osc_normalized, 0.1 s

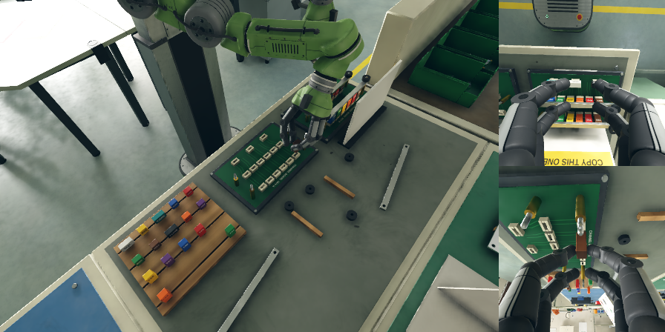R 551 -121 948, -1 -53 -85, 100 -1 0, 12, tips 18 -14 147, 18 14 147, -18 11 146, -18 -11 146. L 408 150 1013, 0 0 -100, 0 100 0, 32, tips 18 24 147, 18 -24 147, -18 -24 147, -18 24 147. Base. Camera 799 -498 1492, -43 37 -82, 72 69 -7

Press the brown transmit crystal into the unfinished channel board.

[0.000, -0.001, -0.015, -0.003, -0.006, 0.007, 1.00, 0.000, 0.036, -0.017, 0.000, -0.052, -0.022, 0.000, -0.051, -0.022, 0.000, 0.051, -0.022, 0.000, 0.000, 0.000, 0.000, 0.000, 0.000, 0.51, 0.000, 0.000, 0.000, 0.000, 0.000, 0.000, 0.000, 0.000, 0.000, 0.000, 0.000, 0.000, 0.000, 0.000, 0.000]
